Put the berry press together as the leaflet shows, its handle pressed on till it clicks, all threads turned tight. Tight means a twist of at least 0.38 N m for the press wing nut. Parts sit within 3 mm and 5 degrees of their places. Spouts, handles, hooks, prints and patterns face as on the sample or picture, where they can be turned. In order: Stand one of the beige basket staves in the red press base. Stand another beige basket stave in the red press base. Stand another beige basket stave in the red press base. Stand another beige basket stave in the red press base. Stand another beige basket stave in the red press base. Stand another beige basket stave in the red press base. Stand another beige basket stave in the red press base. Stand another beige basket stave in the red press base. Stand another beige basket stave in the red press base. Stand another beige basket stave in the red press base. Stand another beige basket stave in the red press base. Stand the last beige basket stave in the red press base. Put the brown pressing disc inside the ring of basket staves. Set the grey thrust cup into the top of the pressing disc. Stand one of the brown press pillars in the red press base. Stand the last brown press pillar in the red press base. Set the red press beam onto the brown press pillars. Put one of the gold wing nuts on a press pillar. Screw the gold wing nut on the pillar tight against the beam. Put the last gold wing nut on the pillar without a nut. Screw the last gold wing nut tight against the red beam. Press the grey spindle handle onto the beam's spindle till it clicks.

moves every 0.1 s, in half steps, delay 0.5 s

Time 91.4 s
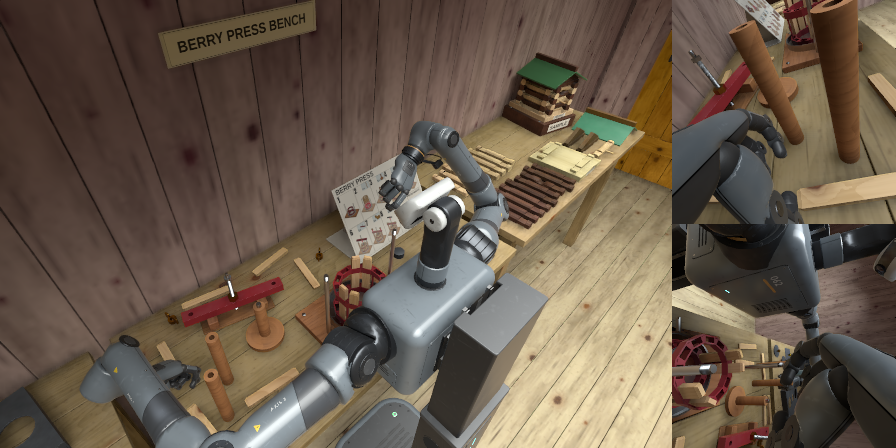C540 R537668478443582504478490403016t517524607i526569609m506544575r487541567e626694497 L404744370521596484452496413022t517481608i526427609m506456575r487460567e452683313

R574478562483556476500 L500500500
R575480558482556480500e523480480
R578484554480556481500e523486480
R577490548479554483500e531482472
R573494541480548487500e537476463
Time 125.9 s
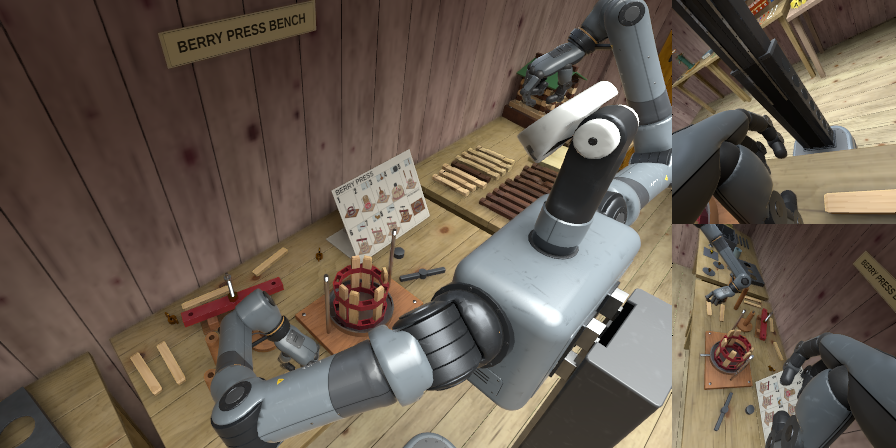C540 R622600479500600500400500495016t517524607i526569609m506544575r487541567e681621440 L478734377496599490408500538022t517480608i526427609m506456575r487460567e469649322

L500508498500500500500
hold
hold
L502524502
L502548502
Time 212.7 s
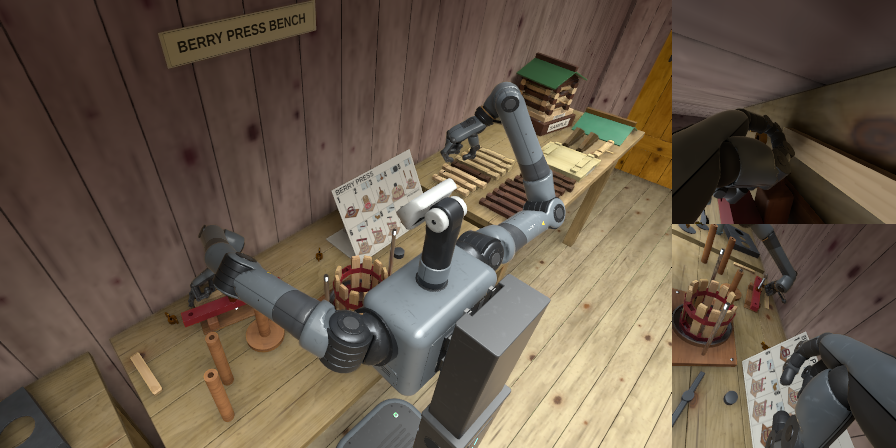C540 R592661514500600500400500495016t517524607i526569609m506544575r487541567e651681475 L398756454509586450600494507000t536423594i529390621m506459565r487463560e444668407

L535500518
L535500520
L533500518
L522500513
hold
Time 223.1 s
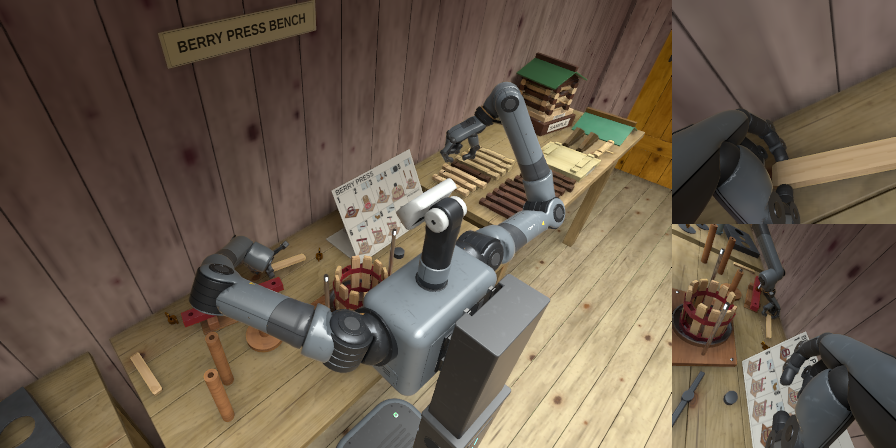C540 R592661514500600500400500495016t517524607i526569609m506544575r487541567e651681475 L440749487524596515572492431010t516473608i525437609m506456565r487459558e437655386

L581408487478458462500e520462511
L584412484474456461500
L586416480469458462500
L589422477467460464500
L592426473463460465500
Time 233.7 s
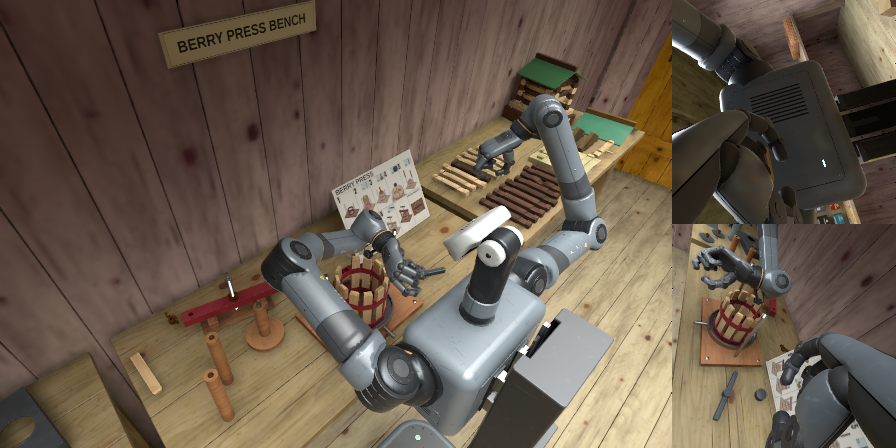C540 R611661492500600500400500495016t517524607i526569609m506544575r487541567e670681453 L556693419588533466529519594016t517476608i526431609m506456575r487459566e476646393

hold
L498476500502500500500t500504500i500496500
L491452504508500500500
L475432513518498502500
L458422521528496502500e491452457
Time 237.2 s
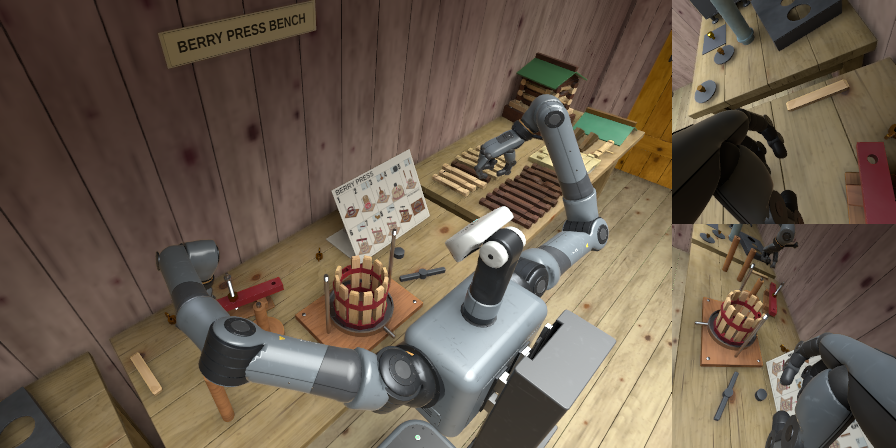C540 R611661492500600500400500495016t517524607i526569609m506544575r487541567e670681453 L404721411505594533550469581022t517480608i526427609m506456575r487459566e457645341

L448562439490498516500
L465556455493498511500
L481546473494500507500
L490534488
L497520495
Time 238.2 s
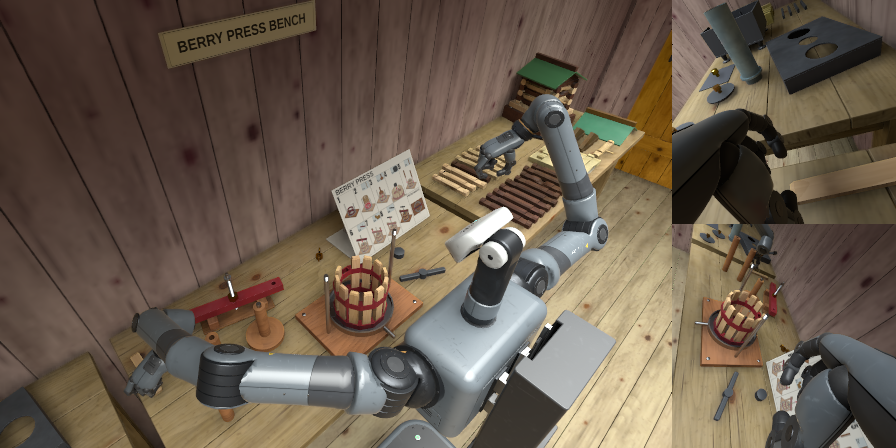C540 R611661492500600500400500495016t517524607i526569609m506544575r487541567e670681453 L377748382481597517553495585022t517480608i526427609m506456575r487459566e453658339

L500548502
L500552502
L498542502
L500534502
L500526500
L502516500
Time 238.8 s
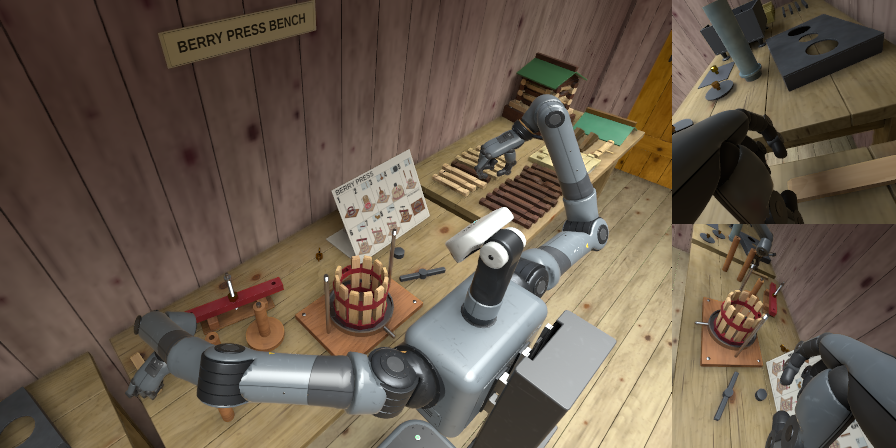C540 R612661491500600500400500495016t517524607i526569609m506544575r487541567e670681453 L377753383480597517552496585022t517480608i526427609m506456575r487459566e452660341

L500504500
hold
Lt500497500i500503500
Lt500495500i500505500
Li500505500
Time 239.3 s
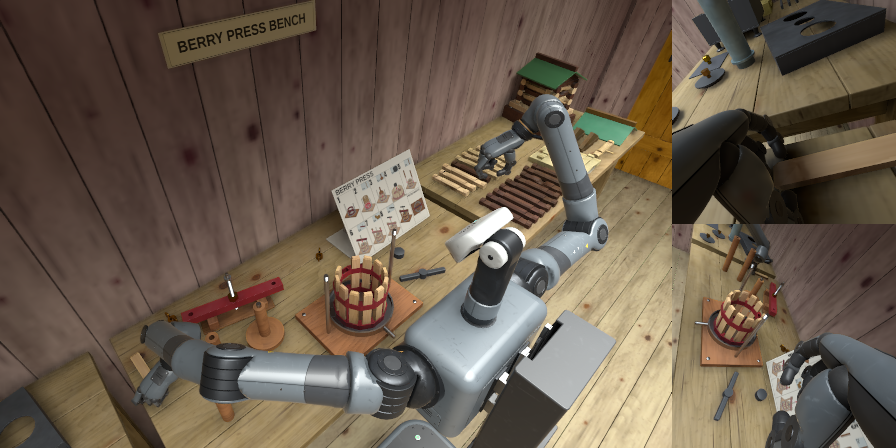C540 R612661491500600500400500495016t517524607i526569609m506544575r487541567e670681453 L377761383480597517552496585022t517480608i526427609m506456575r487459566e451665345

Li500505500
Li500505500
Lt500498500i500505500
Lt500497500i500505500
Lt500498499i500503499
Lt501493497i500507496m500500497r500500498
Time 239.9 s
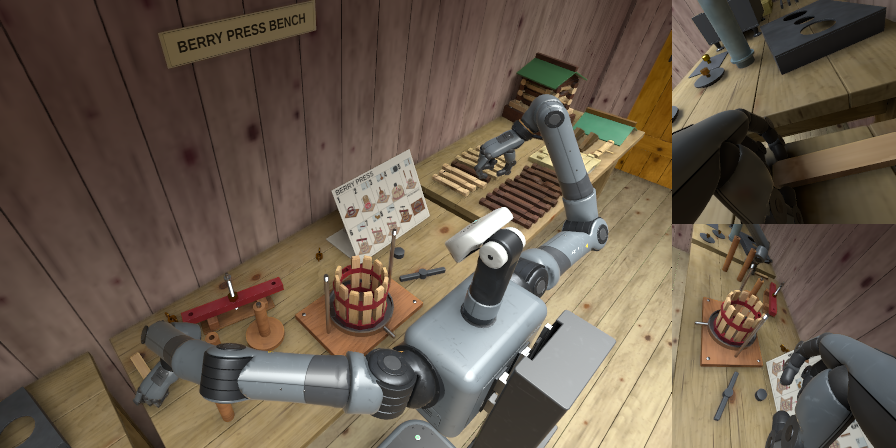C540 R611661492500600500400500495016t517524607i526569609m506544575r487541567e670681453 L377761383480597517552496585014t517475608i526433609m506456575r487459566e451665344

Lt501487494i499512492r500500497
Lt502486494i499513492m500500497r500500497
Lt502485494i499515492m500500497r500500497
Lm500500497r500500497
Lm500500497r500500497
Lm500500497r500500497
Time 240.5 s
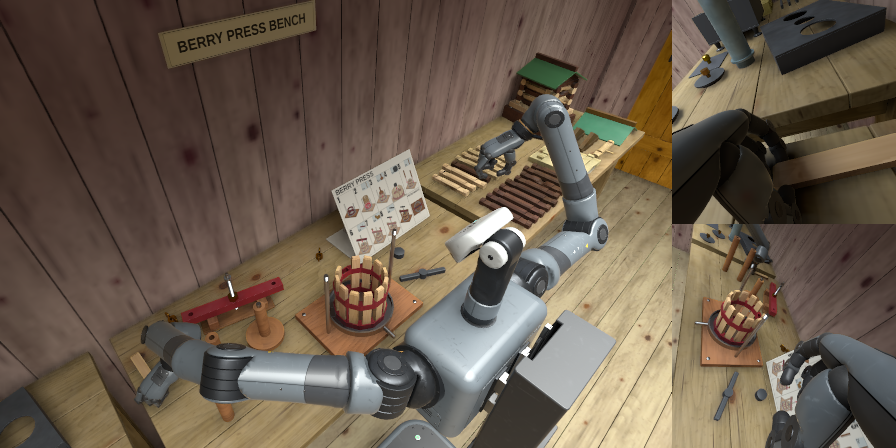C540 R611661492500600500400500495016t517524607i526569609m506544575r487541567e670681453 L377761383480597517552496585010t517473607i525437609m506456573r487459565e451665344

hold
R500490500e500490500 L500490500m500500497r500499497e499488504
R500474500e500474500 L500476500e499474504
R500460498e500460500 L500460500m500500497e500460502
R500450498e500452502 L500450498m500499498r500499499e500452498
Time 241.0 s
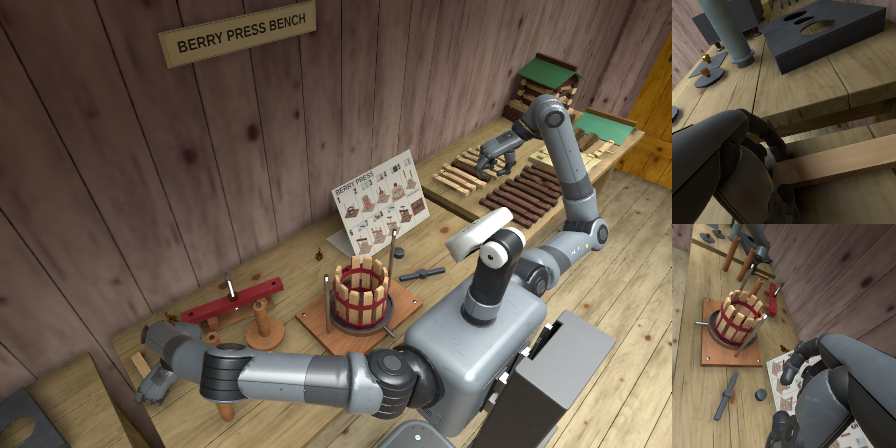C540 R611661492500600500400500495016t517524607i526569609m506544575r487541567e670681453 L377761383480597517552496585010t517473608i525437609m506456569r487459560e451665344

R500444500e497446503 L500442500e501448496
R502450500e500450502 L500448500e500452498
R502456500e500456500 L500454500e500456500
R500460500e500460500 L500460500e500460500
R500470500e503468497 L500472498e499466504
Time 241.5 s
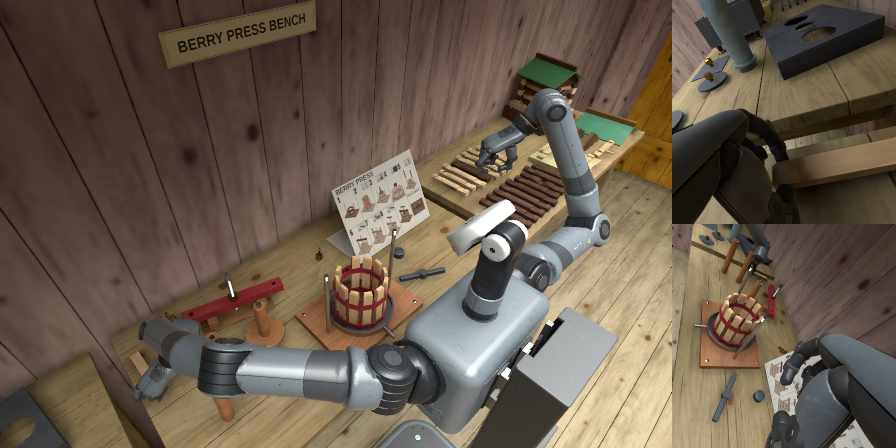C540 R611654491500600500400500495016t517524607i526569609m506544575r487541567e670673453 L377755383480597517552496585010t516473608i525437609m506456564r487458557e451657345

L500488498e499480506
hold
hold
hold
hold
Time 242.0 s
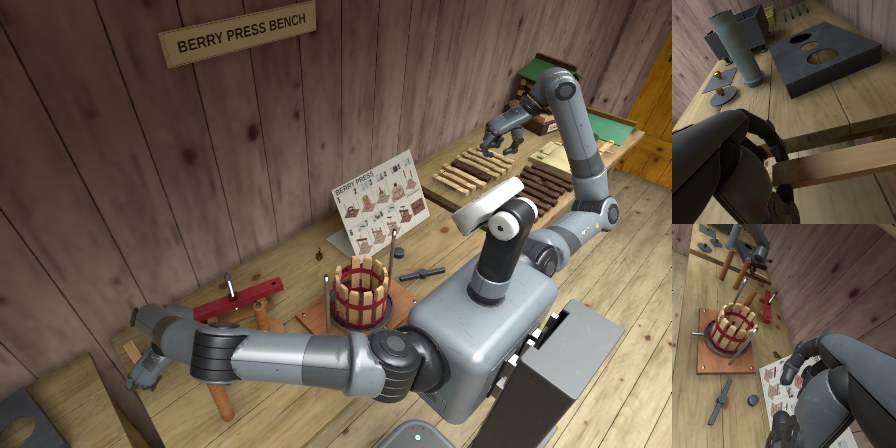C540 R611641492500600500400500495016t517524607i526569609m506544575r487541567e670661453 L376742383480597517552496585010t516473608i525437609m506455564r486458556e451645345

L505474505502500498500
L511448515507500497500
L523426534513502497500
L539416554520504494500
L552418571527502490500
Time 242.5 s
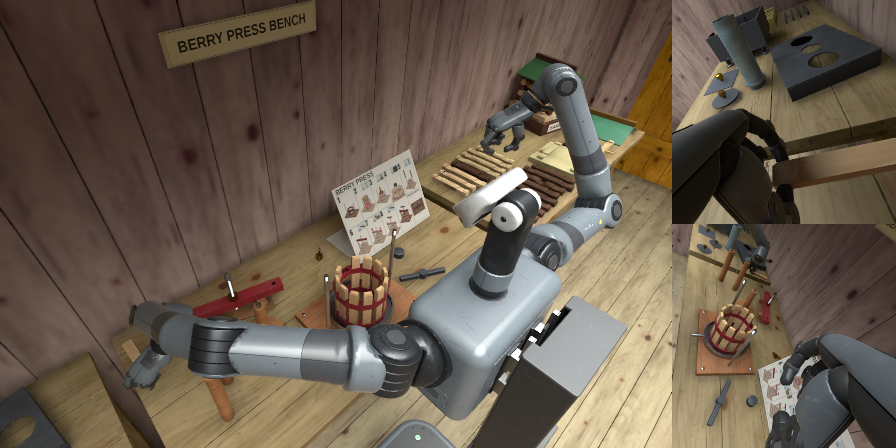C540 R611641492500600500400500495016t517524607i526569609m506544575r487541567e670661453 L377742383480597517552496585010t516473608i525437609m506455564r486458556e451644345

L560426579531502488500
L566434582532502487500
L570440581532500485500
L574442582534498483500
L576442580534498483500e508482490
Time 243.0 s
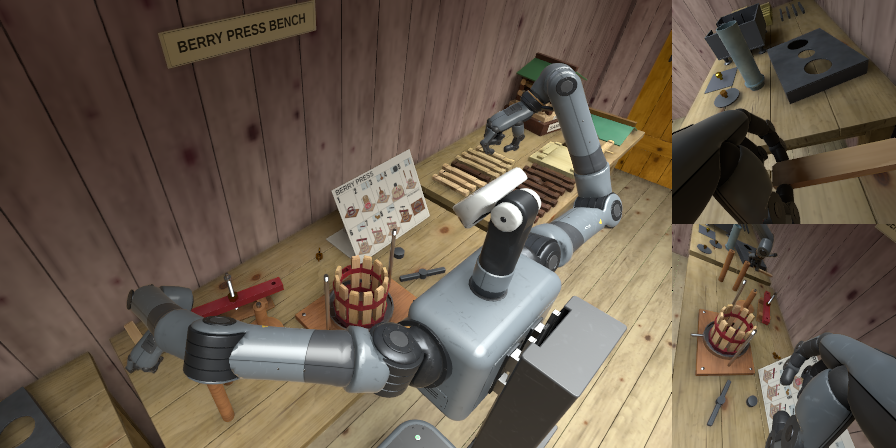C540 R612641491500600500400500495016t517524607i526569609m506544575r487541567e670661453 L383725392484595528553484583010t516473608i525437609m506455564r486458556e453635337

L579442579534496483500
L579444577533494481500
L582444575533494479500
L584444572534494477500
L585440568534492477500
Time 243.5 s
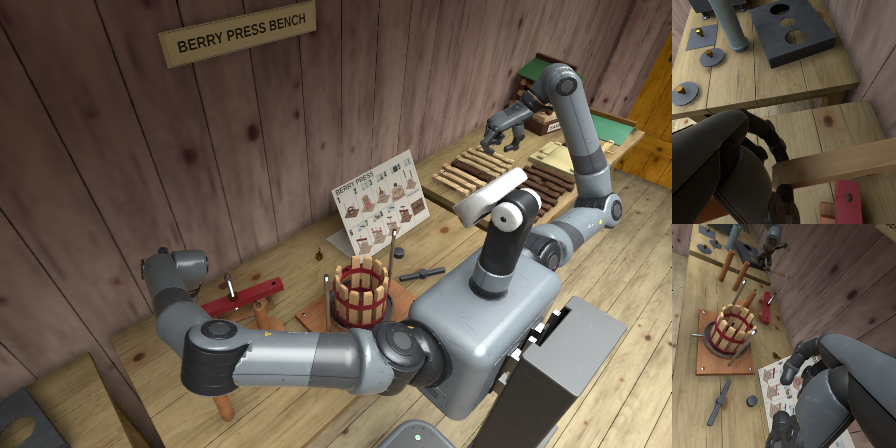C540 R611641492500600500400500495016t517524607i526569609m506544575r487541567e670661453 L403707416496583556548453574010t516473608i525437609m506455564r486458556e456630332

L586438566532490474500
L586436564532490474500e503488505
L588436565533488472500e503488507
L589434561531486470500e503492507
L590432557532486468500e503494507
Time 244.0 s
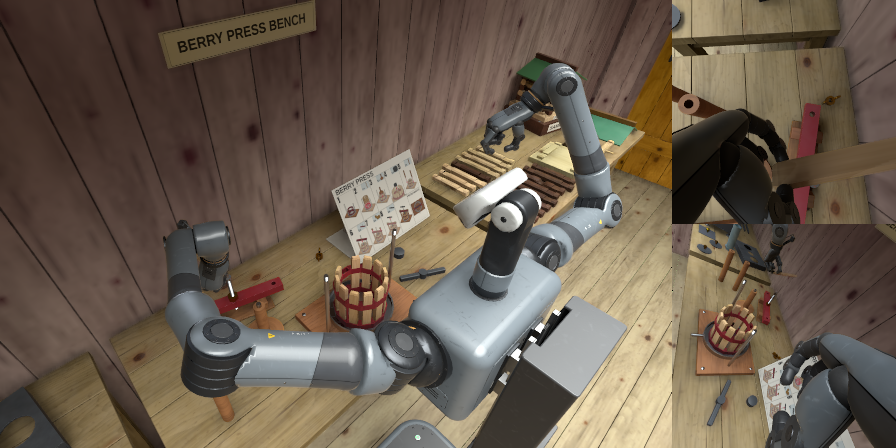C540 R611641492500600500400500495016t517524607i526569609m506544575r487541567e670661453 L425691437505561579532424557010t516473608i525437609m506455564r486458556e457628331

L589428552533484464500e502492509
L591426551531482460500t504485494i499516491e502490511
L592426547532480458500e501492513
L590424545532478456500e503488513
L586426537531478452500e505486513
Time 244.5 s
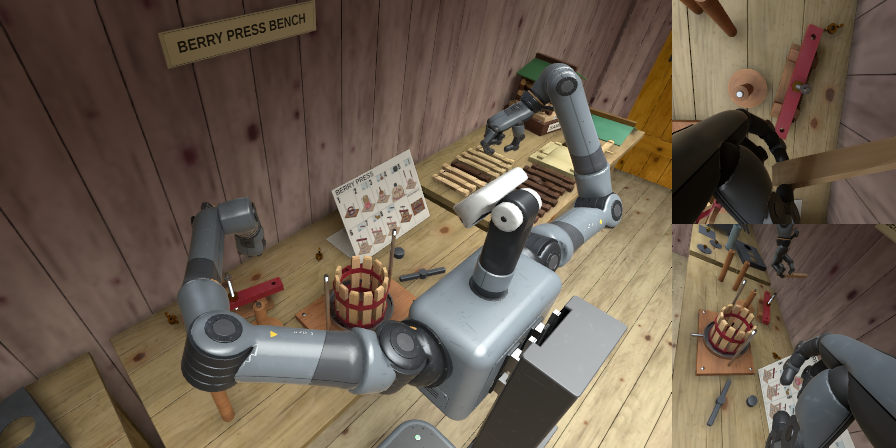C540 R612641492500600500400500495016t517524607i526569609m506544575r487541567e670661453 L450672455506534594504406534010t517473608i525437609m506455564r486458556e457625333

L583432533528476447500e507480514
L574442525526476446500e512474513
L568450517524476446500
L561462510520474445500
L556472504518474445500
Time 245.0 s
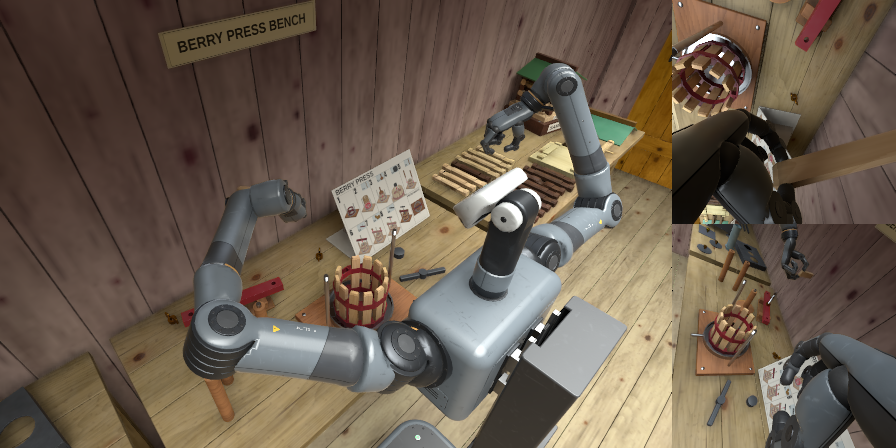C540 R611641492500600500400500495016t517524607i526569609m506544575r487541567e670661453 L474651468494505600463407502010t518473608i525437609m506455564r486458556e458622337

L551484499517476442500
L545496492513476441500e578414507
L536512485511474441500e556446508
L527530481511474443500e520482513
L519552478508476444500e485514519
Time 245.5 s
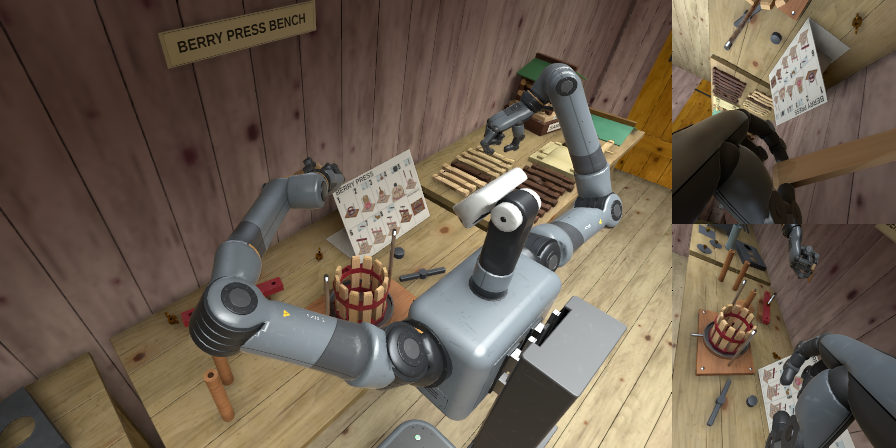C540 R611641492500600500400500495016t517524607i526569609m506544575r487541567e670661453 L491637474469493595426439471010t518473608i525437609m506455564r486458556e467608340

L516570475506476446500e463534527
L514584474505478452500
L513594476503482458500
L513606480502486466500e472540563
L510616484501490476500e462562569
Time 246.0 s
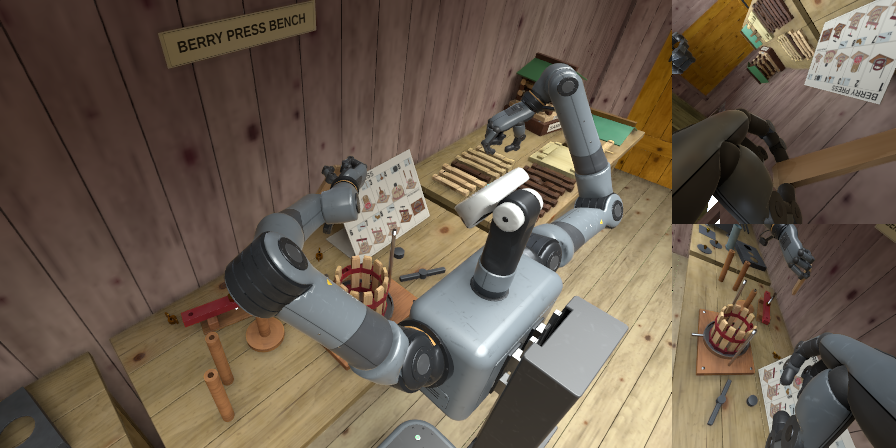C540 R612641491500600500400500495016t517524607i526569609m506544575r487541567e670661453 L502640470446506584416489447010t518473608i525437609m506455564r486458556e477597343

L507606489501494486500e463568566
L501586496499498494500e468566550
L498562500e475558531
L500544498
L500522498500500500500
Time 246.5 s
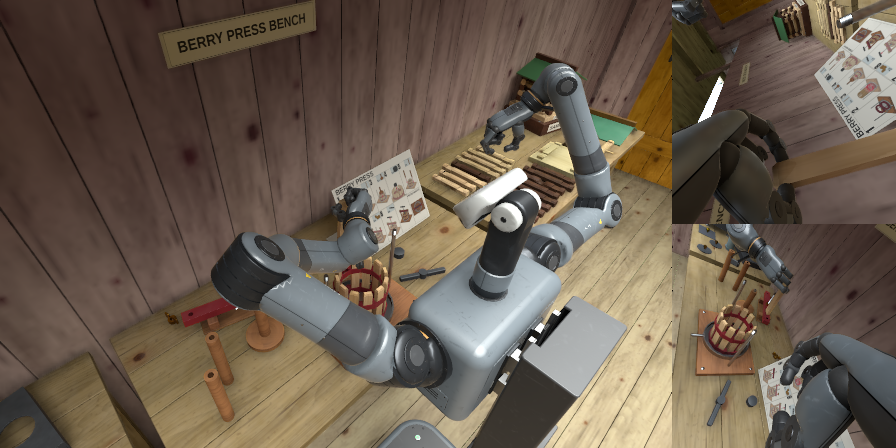C540 R612640491500600500400500495016t517524607i526569609m506544575r487541567e670661453 L505667463439528574429522433010t518473608i525437609m506455564r486458556e467609357

hold
hold
hold
hold
Lt502485494
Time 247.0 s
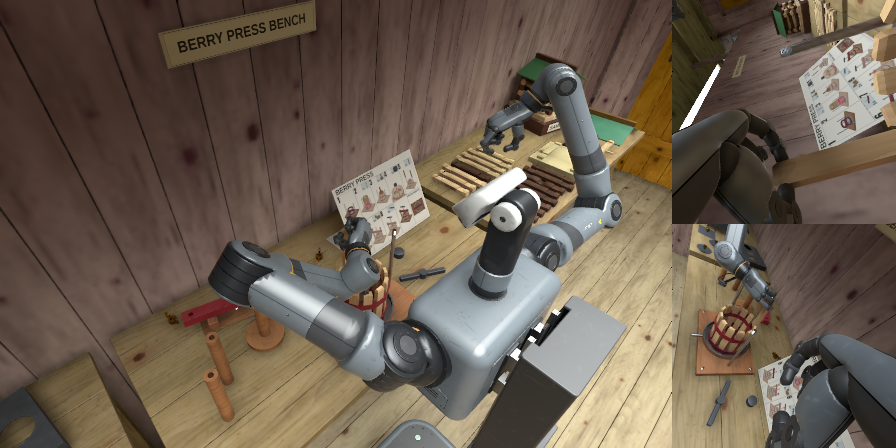C540 R611641492500600500400500495016t517524607i526569609m506544575r487541567e670661453 L505686462439531573431525432010t518473608i525437609m506455564r486458556e461622366

L498500498
L497504495
L493506494
L491506494e490514490
L493506494e487520487
L495508495e488520489
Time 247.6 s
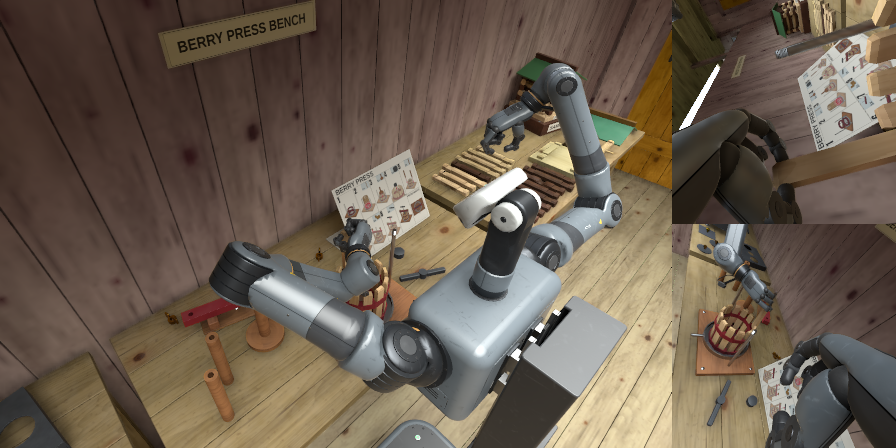C540 R612641492500600500400500495016t517524607i526569609m506544575r487541567e670661453 L505686462439531573431525432010t518473608i525437609m506455564r486458556e461622366

L497508495e491516494
L498508498
L498510500
L500512500
L500510500
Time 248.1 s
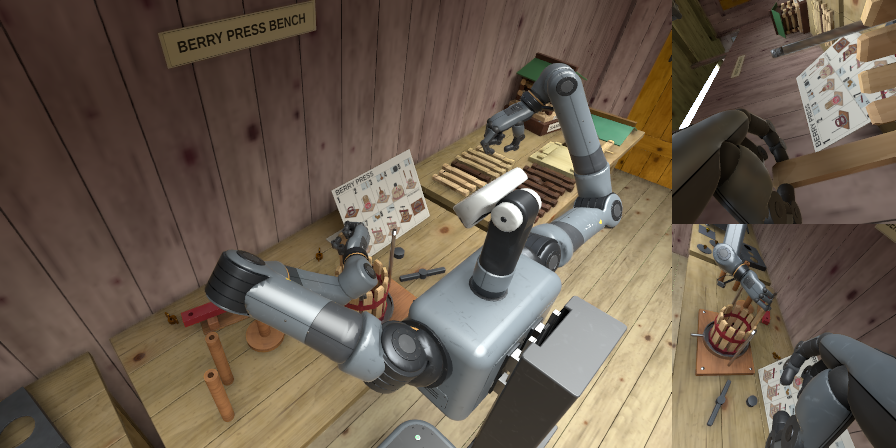C540 R611641492500600500400500495016t517524607i526569609m506544575r487541567e670661453 L503688461439531573431525432010t518473608i525437609m506455564r486458556e459626363

hold
hold
hold
L505508503497502503500
L510516508494504509500
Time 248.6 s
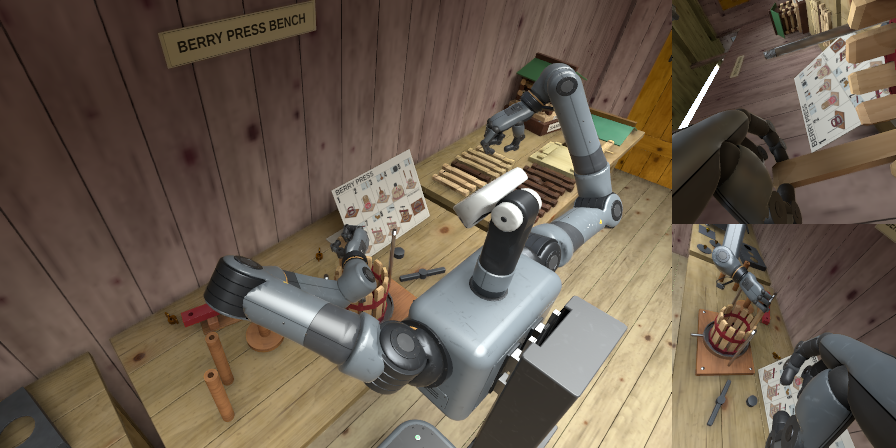C540 R612641492500600500400500495016t517524607i526569609m506544575r487541567e670661453 L503691460439531573431525432010t518473608i525437609m506455564r486458556e458628364

L510524508492504508500
L507532506495502505500
L503540503e501518525
L500546500
L498548500e493542515
L500548500e488554508
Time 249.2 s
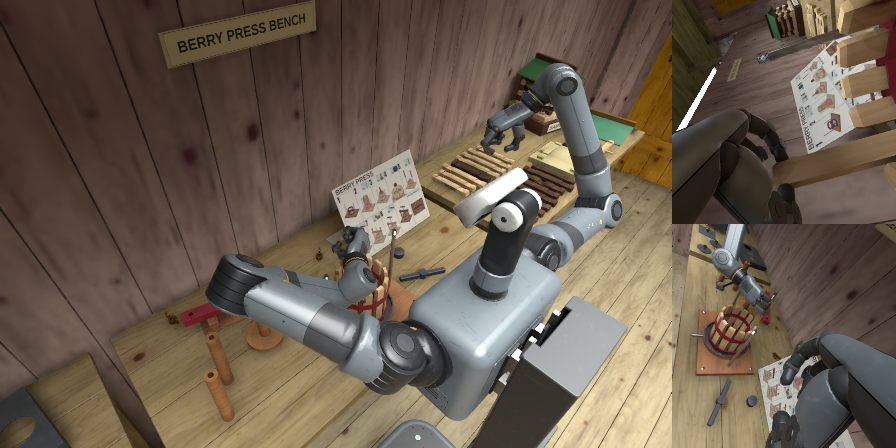C540 R612641491500600500400500495016t517524607i526569609m506544575r487541567e670661453 L505693461439531573429520432010t518473608i525437609m506455564r486458556e459629367

L500542500
L500534500
L500520498
Lt501486495
hold
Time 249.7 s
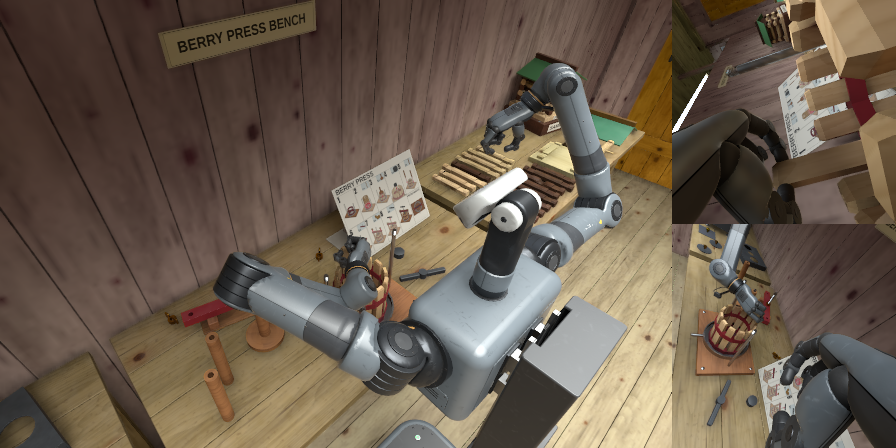C540 R612641492500600500400500495016t517524607i526569609m506544575r487541567e670661453 L505705462439531573429519432010t518473608i525437609m506455564r486458556e458639372

hold
hold
hold
hold
hold
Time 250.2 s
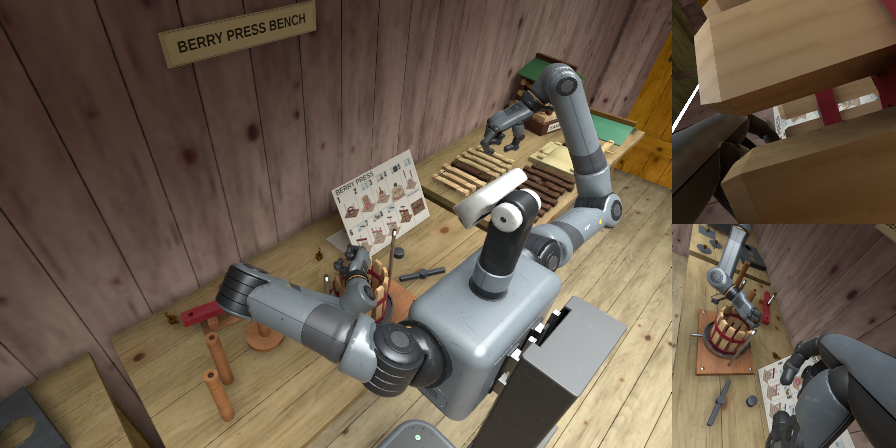C540 R612641492500600500400500495016t517524607i526569609m506544575r487541567e670661453 L505711462439531573429519432010t517473608i525437609m506455564r486458556e458643374

Lt501493498i500509496
Lt501500500i500501500
Lt500501500i500499500
Lt500502500i500498500
Lt499503500i500498499
Li500498500
Lt500503500i500497500
Lt500500499i500497500m500501505r500501504
Lm500500506r500502506
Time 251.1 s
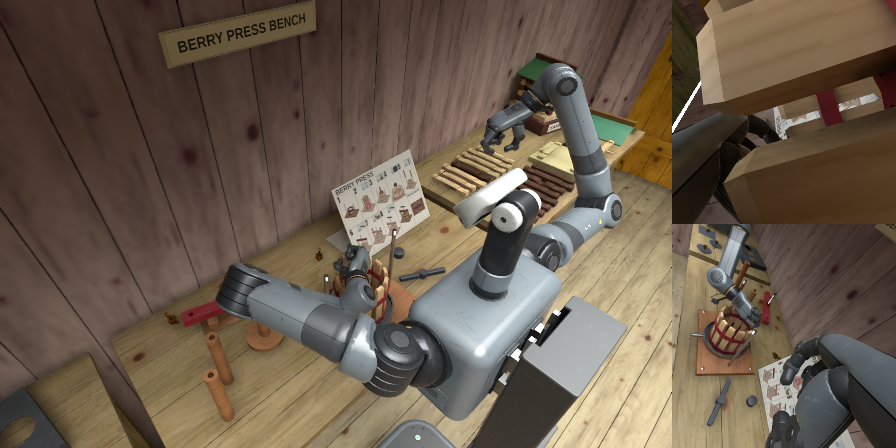C540 R612641492500600500400500495016t517524607i526569609m506544575r487541567e670661453 L505711462439531573429519432013t518474608i526435610m506455564r486458556e458643374

Lm500500506r500502507
Lm500500506r500501506
Lm500501505
Lr500500502
Lr500500501
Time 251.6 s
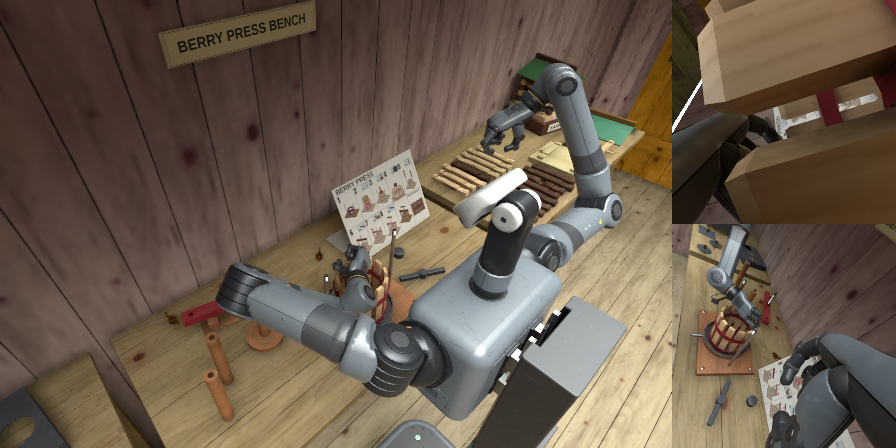C540 R612641492500600500400500495016t517524607i526569609m506544575r487541567e670661453 L505711462439531573429519432017t517477608i526431609m506456568r487459560e458643374

Lm500500501
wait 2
L500476500
L500458500
L500470498
L500490498
hold
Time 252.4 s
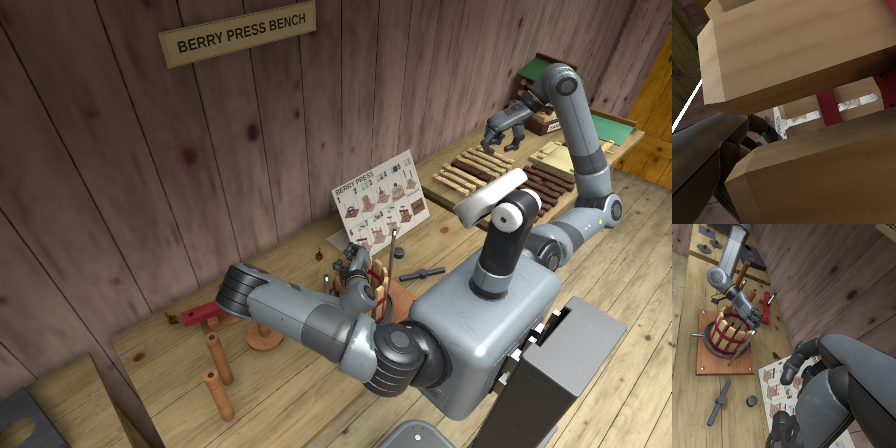C540 R612641492500600500400500495016t517524607i526569609m506544575r487541567e670661453 L505711462439531573429519432016t517476607i526431609m506456575r487460566e458643374

hold
hold
hold
Lt500501502i500499502m500500501
Lt500506508i501491509m500499511
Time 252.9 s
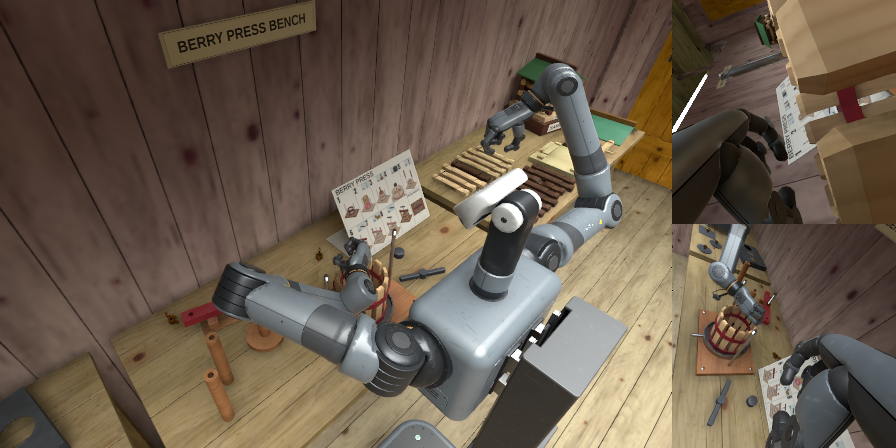C540 R612641491500600500400500495016t517524607i526569609m506544575r487541567e670661453 L505705462439531573429519432016t517476607i526431609m506456575r487460566e457639371

Lt500518515i502478515m500485534
Lt500526513i502471511m500463544
Lt500528505i502477504m500443534
Lm500453515
Lt500509499i501495499m500473502
Lt500504499m500490499
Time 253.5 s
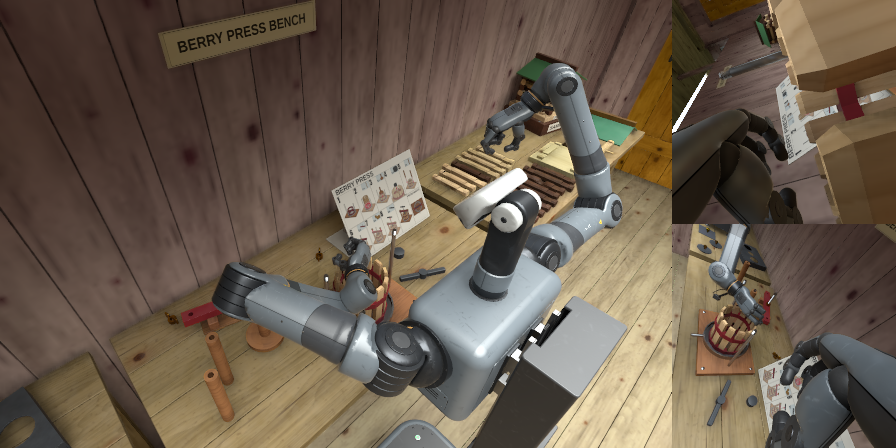C540 R612641491500600500400500495016t517524607i526569609m506544575r487541567e670661453 L505705462439531573429519432024t517480613i526424617m506456583r487460566e457639371

hold
hold
Li500499500
hold
L496488499497502497500t500489502i500504501m500504500
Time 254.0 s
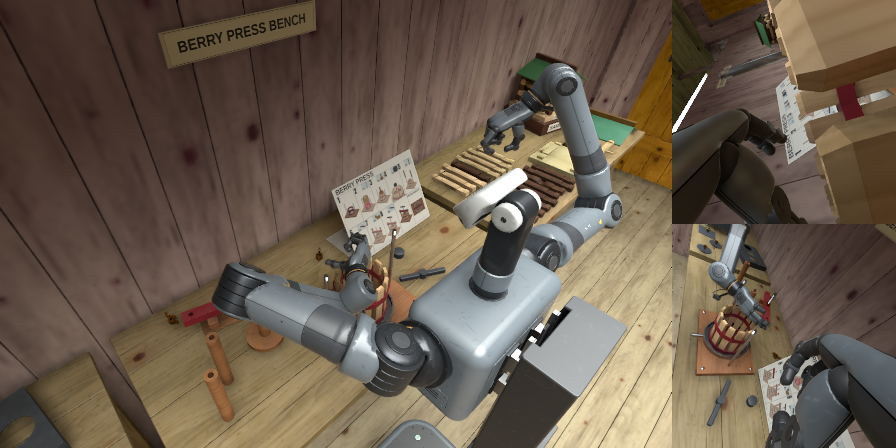C540 R612641492500600500400500495016t517524607i526569609m506544575r487541567e670661453 L505705462439531573429519432096t517512622i529395624m506395625r487460566e457640371

L491458496488508491500t500483502i499509501m500509500e496446452
L478428489479512485500t500483501i499510500m500512500e498420409
L457416474472516479500t500487500i499509499m500512500e500424361
L435420461466518476500t500493500i499509499m500512500
L415436448462520475500t500494500i499512500m500512500
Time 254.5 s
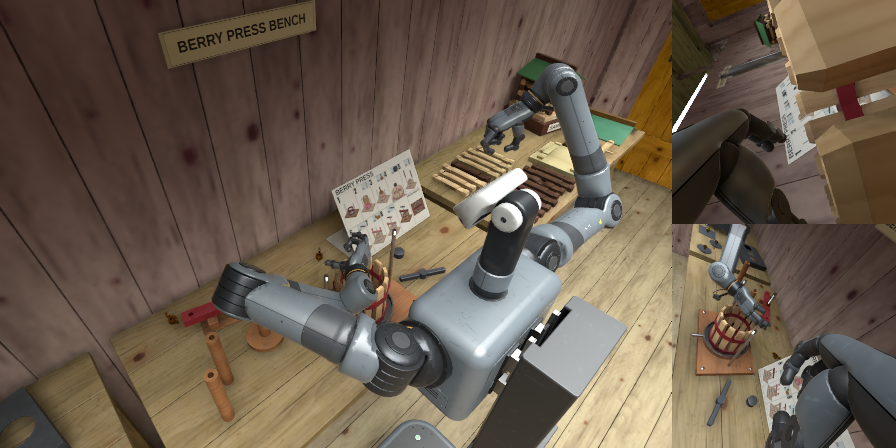C540 R612641492500600500400500495016t517524607i526569609m506544575r487541567e670661453 L505705462440532573428518433096t517510622i529397624m506394625r487460566e457639370

L400454443459520474500t500491500i500502500m500501500
L390474441456520476500t500497500i500502500m500501500
L388488440456522478500i500501500m500501500
L386504440453522479500t500492499i499507500m500507499r500500499e500506492
L386520440453520481500t500501500i500502500m500502500r500500501
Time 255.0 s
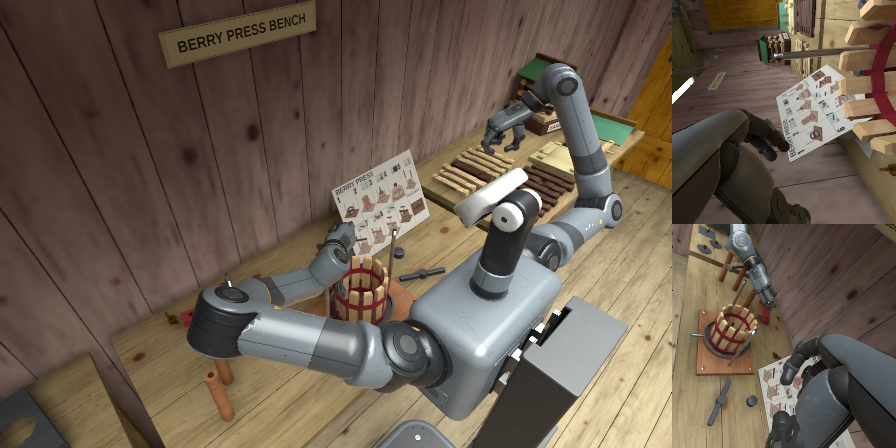C540 R612641491500600500400500495016t517524607i526569609m506544575r487541567e670661453 L492686454459561568422515440060t517490623i527414625m506414625r487460566e458624334

L394542444452520485500t500498500i500502500m500502500r500500501e482508545
L402560452452520487500t500505500e477512567
L422574464453520490500t500503500
L444582475459518493500m500501500
L466580488466514497500e481534576
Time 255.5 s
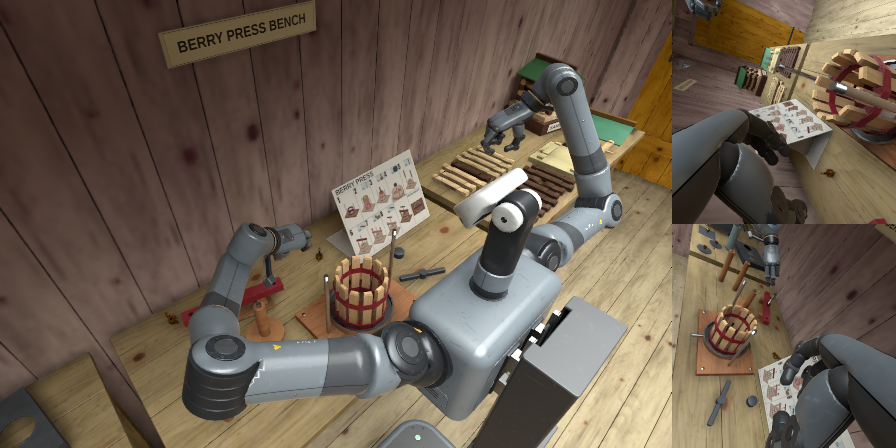C540 R612641491500600500400500495016t517524607i526569609m506544575r487541567e670661453 L464685436486590542413509451048t517483623i527419625m506418624r487460566e460625323

L483572494474510498500
L493554496486506499500
L497538497
hold
L500506500
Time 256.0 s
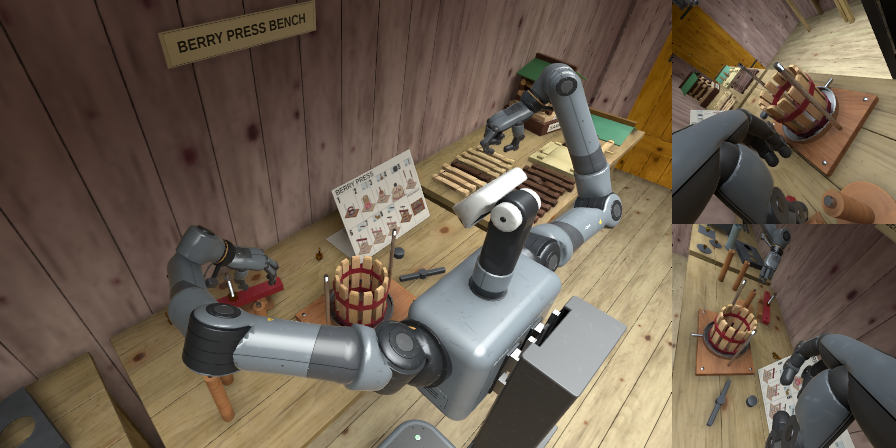C540 R611641492500600500400500495016t517524607i526569609m506544575r487541567e670661453 L446704426500600506406502465051t517487623i527420625m506419624r487460567e454631342

hold
hold
L502524502498500500500
L502548502
L502552500
